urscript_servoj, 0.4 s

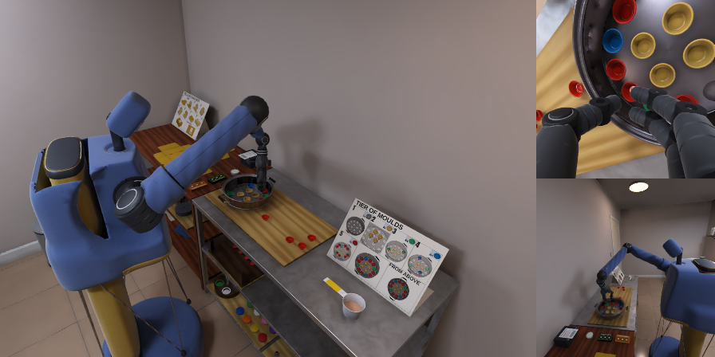R joints 121 -8 -127 87 -71 41 110, 713 110 112, -15 -29 -94, 41 85 -33, 10, tips 0 -17 176, 15 16 178, -15 16 178. Torso joints 585. Base. Camera 60 -1252 1093, 39 76 -52, 90 -44 2
servoj([2.1076, -0.1394, -2.2212, 1.5195, -1.2316, 0.7168, 1.9191])
rq_move(238)
set_thumb([0.000, -0.017, 0.176])
set_index([0.015, 0.016, 0.178])
set_middle([-0.015, 0.016, 0.178])
set_torso([0.585])
set_base([0.000, 0.000, 0.0000])

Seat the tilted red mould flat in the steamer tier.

servoj([2.0776, -0.1451, -2.2334, 1.5005, -1.2295, 0.6947, 1.9283])
set_base([0.000, 0.000, 0.0004])
